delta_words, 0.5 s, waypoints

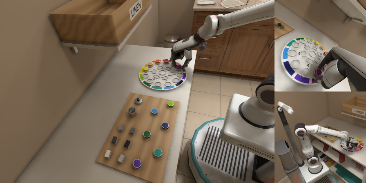R 193 597 757, -1 100 0, -88 -1 48, 14, tips 21 42 176, 22 90 178, 9 64 89, -15 61 79, -31 59 72. Camera 1438, -8 72 69, 99 11 0

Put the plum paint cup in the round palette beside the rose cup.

R down 3 tipaway 0 open 1t500499500i500500500m500500500r500501500l501500500
